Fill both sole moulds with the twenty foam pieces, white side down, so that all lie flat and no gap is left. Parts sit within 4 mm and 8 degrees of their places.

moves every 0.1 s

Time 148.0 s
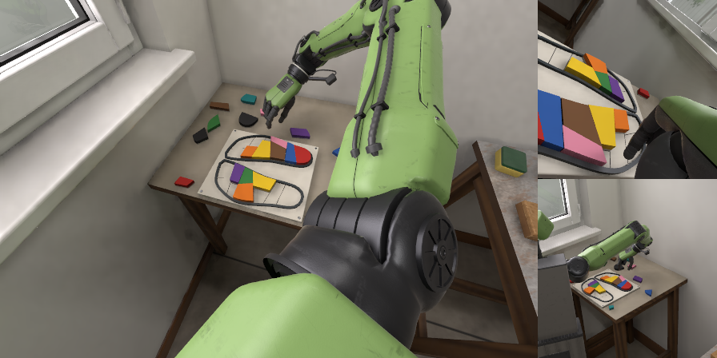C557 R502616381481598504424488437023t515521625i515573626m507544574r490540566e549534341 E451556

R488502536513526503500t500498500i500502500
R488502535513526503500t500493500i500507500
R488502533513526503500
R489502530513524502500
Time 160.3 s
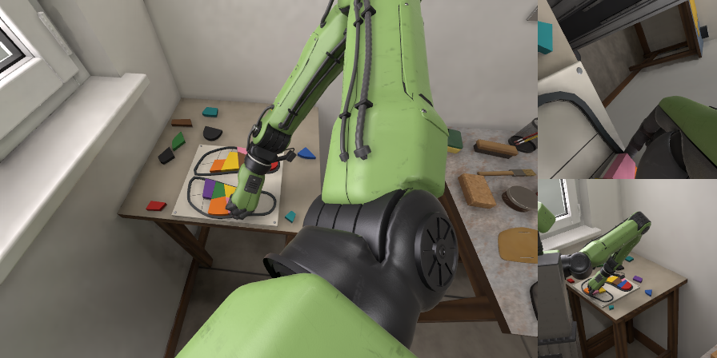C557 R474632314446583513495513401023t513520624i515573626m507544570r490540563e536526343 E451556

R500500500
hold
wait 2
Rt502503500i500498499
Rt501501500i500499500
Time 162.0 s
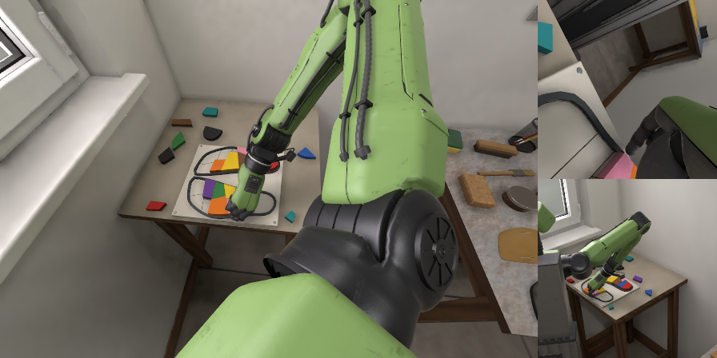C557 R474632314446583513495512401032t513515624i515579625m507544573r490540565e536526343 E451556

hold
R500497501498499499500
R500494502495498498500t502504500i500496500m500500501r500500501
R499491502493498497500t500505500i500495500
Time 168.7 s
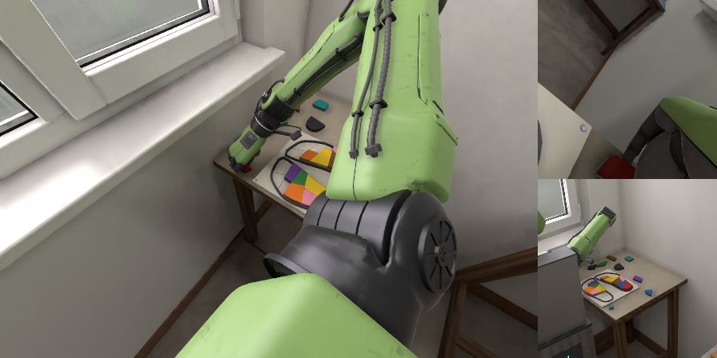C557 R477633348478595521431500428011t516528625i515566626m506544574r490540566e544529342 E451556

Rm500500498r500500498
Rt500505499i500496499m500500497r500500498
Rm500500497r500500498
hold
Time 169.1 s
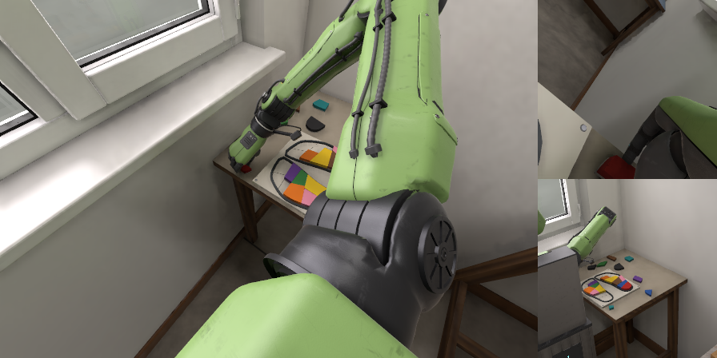C557 R477633348478595521431500428010t516529625i515565625m507544571r490540563e544529342 E451556

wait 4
R499500499
hold
hold
hold
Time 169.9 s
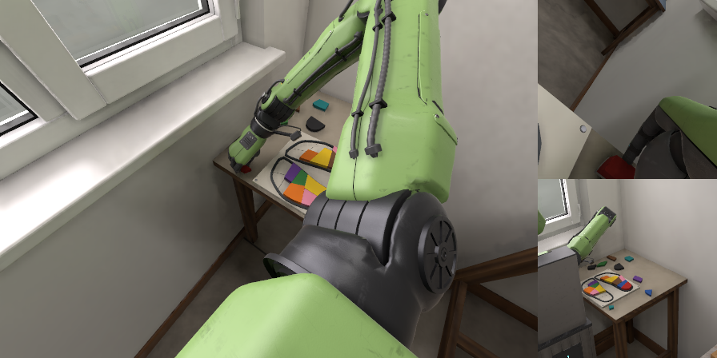C557 R477633348478595521431500428010t516530625i515565625m507544571r490540563e544529342 E451556

R500499500
R500496500e500497500
R500492500e500492500
R500489500e500488500
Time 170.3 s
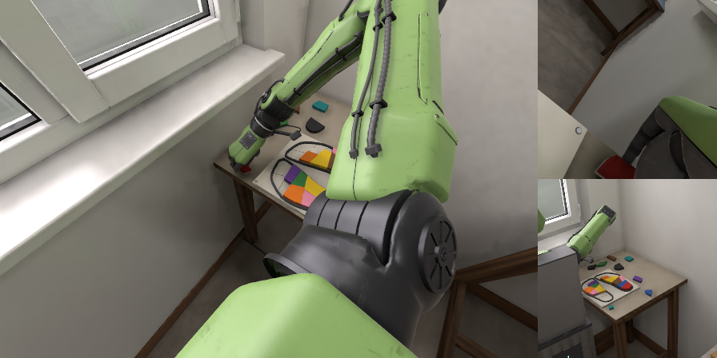C557 R477632348478595521431500428010t516530625i515565625m507544571r490540563e544530342 E451556

R500485500e500485500
R500481500e500481500
R500478499e500479500
R501475499e500477500
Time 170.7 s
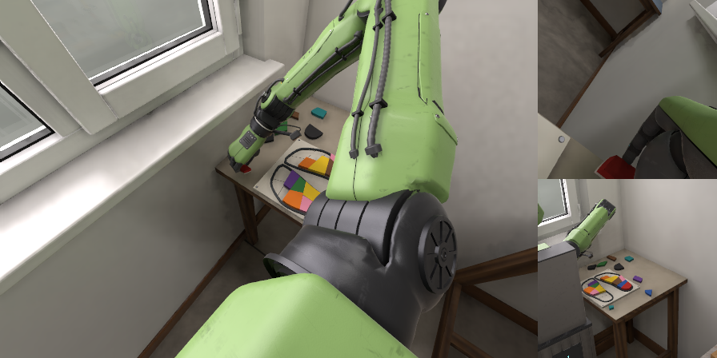C557 R477632348478595521431500428010t516530625i515565625m507544571r490540563e544530342 E451556

R501473500e500477500
R501475500e500477500
R501476499t499503499i501496499e500478500
R502477499e500478500
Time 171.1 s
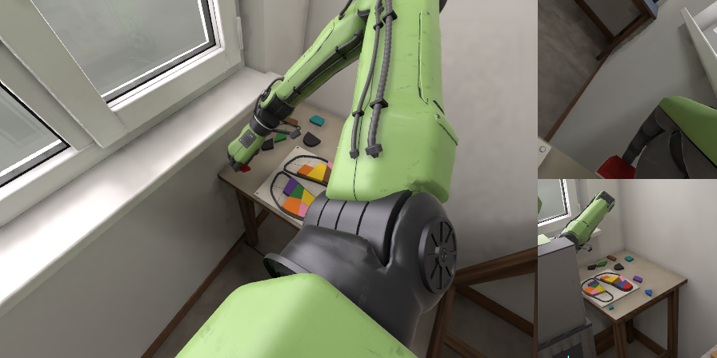C557 R477631348478595520431499428010t515529624i515565625m507544571r490540563e544530342 E451555

R502476499e500478500
R502476499e500478500
R502476499e500478500
R502476499e500478500
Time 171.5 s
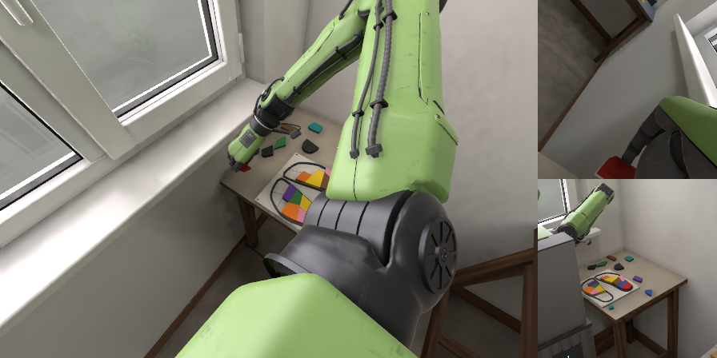C557 R477631348478595520431499428010t515529624i516565625m507544571r490540563e544530342 E451555

R502476499e500478500
R502476499e499478500
R502476499e499478500
R502476499e499478500
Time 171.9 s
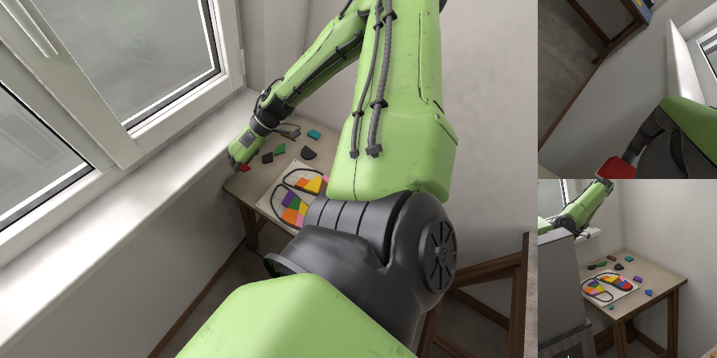C557 R477631348478595520431499428010t515529624i516565625m507544571r490540563e544530342 E451556

R502476499e500478500
R502476499e500478500
R502476499e500478500
R502476499e500478500
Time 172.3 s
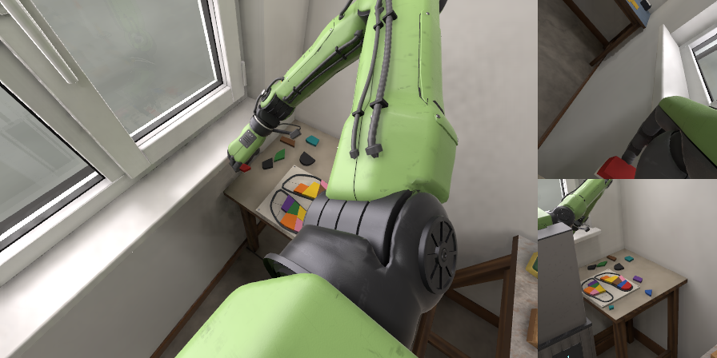C557 R477631348478595520431499428010t515529624i516565625m507544571r490540563e544530342 E451556

R502476500e500478500
R502476500e500478500
R501477499e499478500
R501476499t501504499e499478500
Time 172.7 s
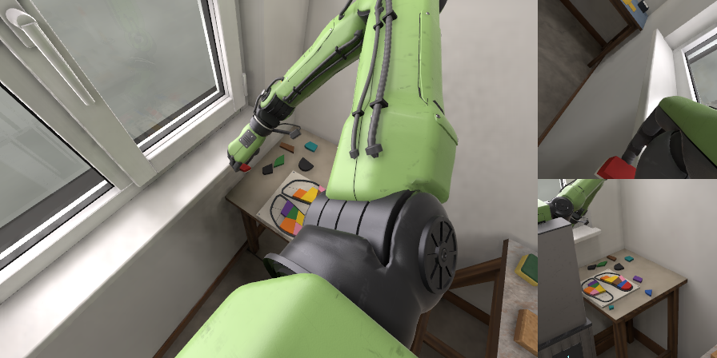C557 R477632348478595520431499428010t515529624i516565625m507544571r490540563e544530342 E451556

R502476499e500478500
R502476499e500478500
R502477499e500478500
R502479499e500479500
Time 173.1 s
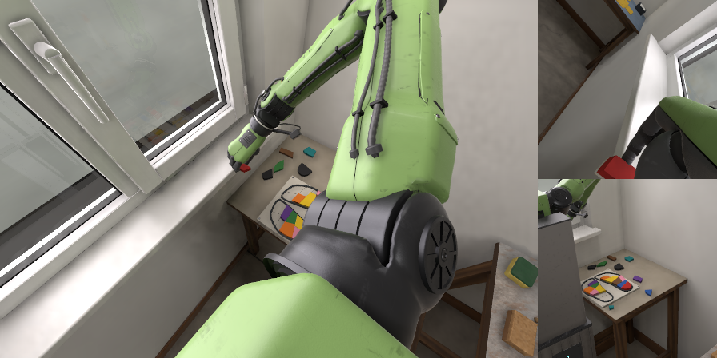C557 R477632348478595520431499428010t515529624i516565625m507544571r490540563e544530342 E451556

R501482499e500480500
R501486499e500485500
R500491500e500491500
Re499496500
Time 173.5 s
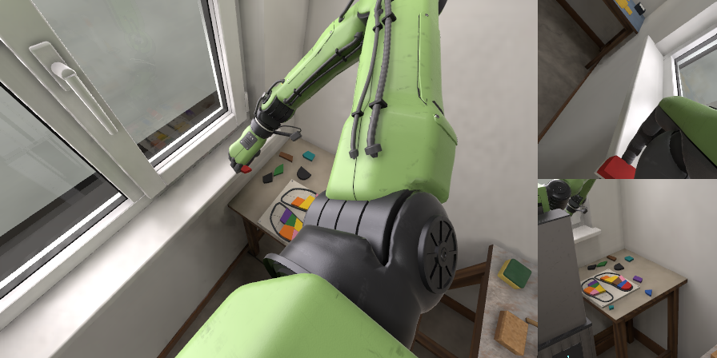C557 R477633348478595521431500428010t515529624i516565625m507544571r490540563e544529342 E451555

hold
hold
R507514496500510502500
R517529491501520505500
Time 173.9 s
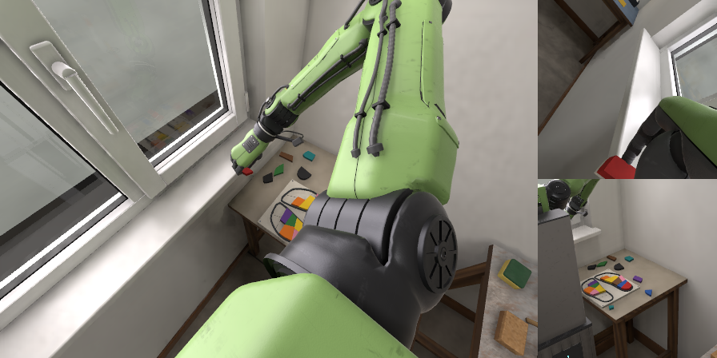C557 R480637347479595523424499435010t515529624i516565625m507544571r490540563e548532341 E451556

R525536487502526506500
R529537485503528506500
R530535485503528505500
R527533485502527504500
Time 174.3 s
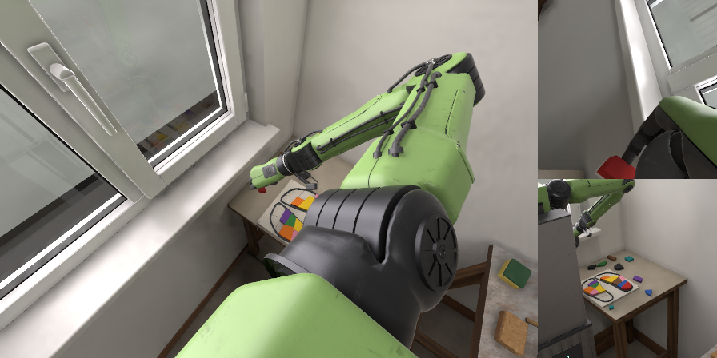C557 R491653341483592535404493472010t515529624i516565625m507544571r490540563e572556330 E451555

R524531486502526504500
R521530487502525503500
R519531488501524501500
R515536488500525500500
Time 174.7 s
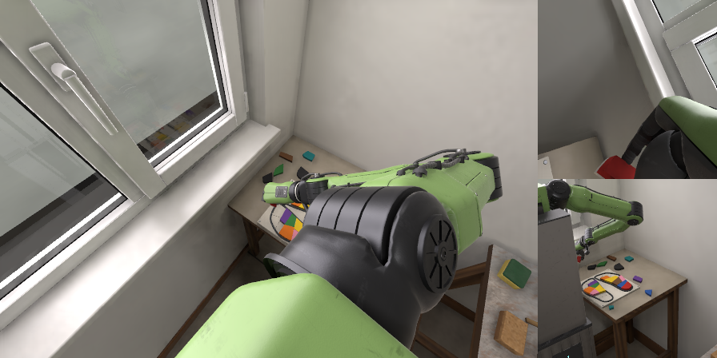C557 R502667336495591542401490510010t515529624i516565625m507544571r490540563e589584303 E451556

R510541489499526497500
R506546490495527494500
R502550491491527492500
R499550493488525491500
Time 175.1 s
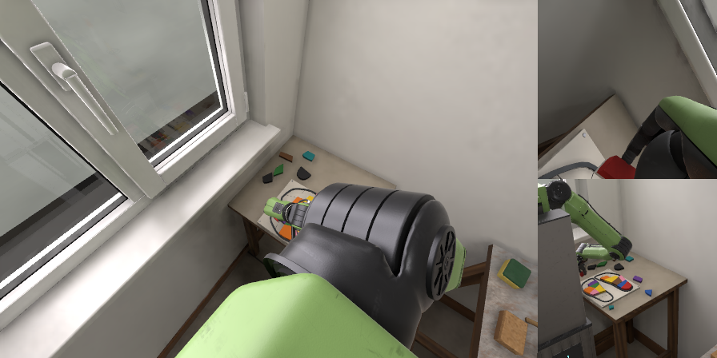C557 R505688332519593530413502548010t515529624i516565625m507544571r490540563e579613274 E451556

R499543496488520492500
R500534497489516494500
R500525498493509496500
R500517499497503499500
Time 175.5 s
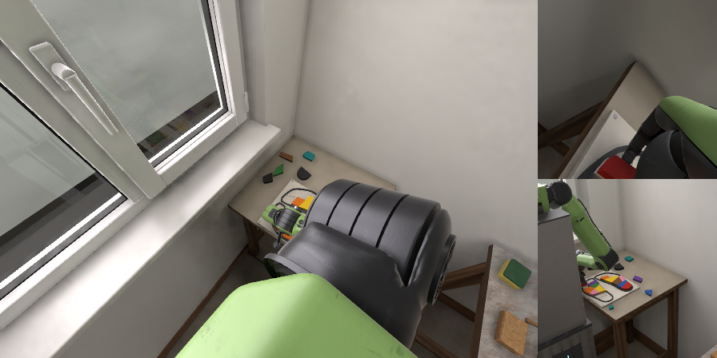C557 R505702330531594513424516563010t515529624i516565625m507544571r490540563e565625268 E451555

R500509499
hold
hold
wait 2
R505501501
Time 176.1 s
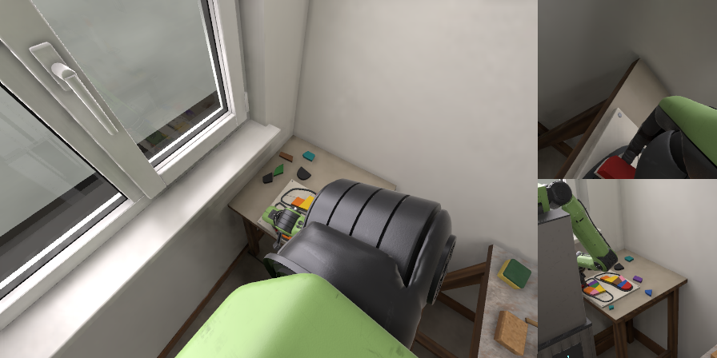C557 R505704330531594513424516563010t515529624i516565625m507544571r490540563e563626268 E451556

R508502502
R506501501500501500500
hold
hold
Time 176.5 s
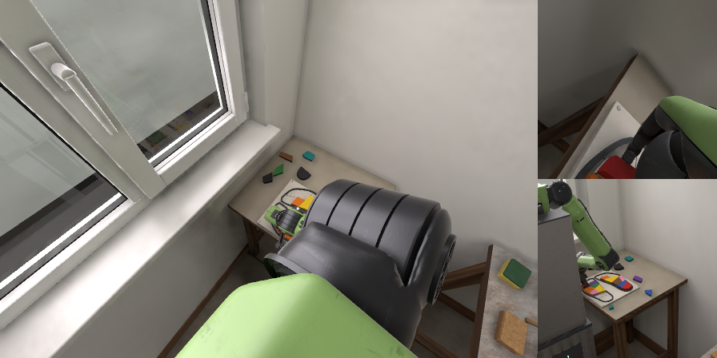C557 R508704330531594512425516564010t515529624i516565625m507544571r490540563e565625268 E451556

R500500500
hold
R500502500
R500503500e500504500
R500503500
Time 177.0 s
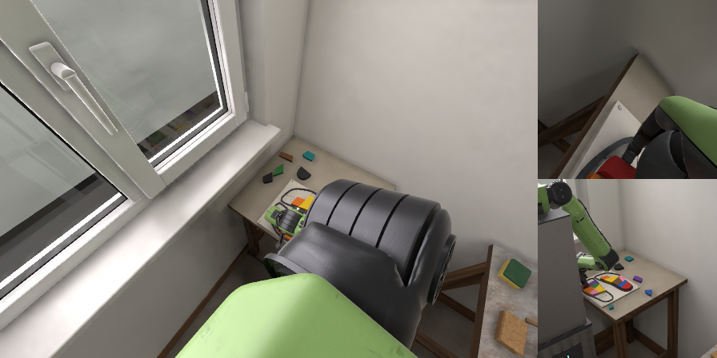C557 R508704330531594513425516564010t515529624i516565625m507544571r490540563e565625269 E451555

hold
hold
hold
R500500500t501502500i500498500
R500499500t500501500i500499500
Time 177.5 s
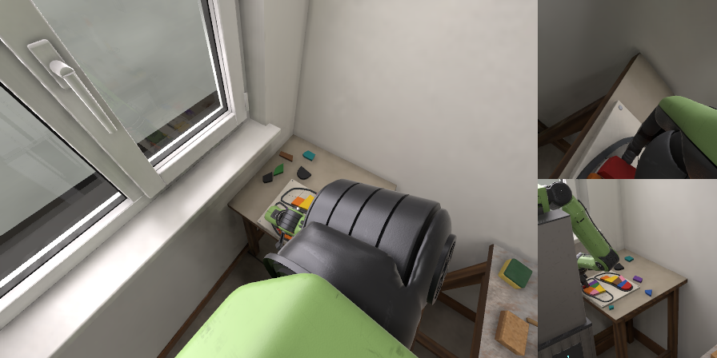C557 R508704330531594513425516564010t515529624i515565625m507544571r490540563e565625269 E451556

Rt500499500i500501500
R500498500t500497500i500502500
Rt500496500i500504500
hold
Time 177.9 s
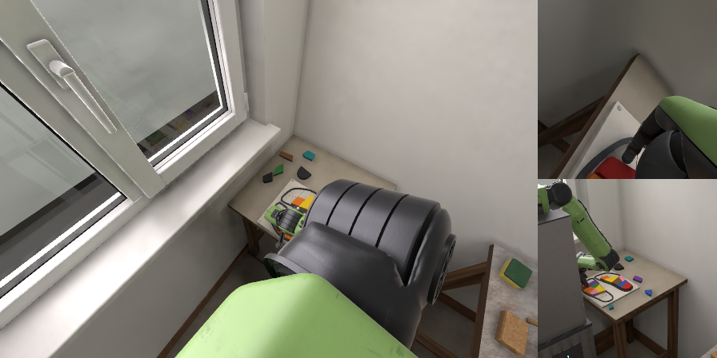C557 R508704330531594513425516564014t515526624i516568626m507544571r490540563e565625269 E451556

Rt500497500m500500501r500500501
Rm500500502r500500502
Rr500500502
Rm500500502r500500502
R500499500m500500502
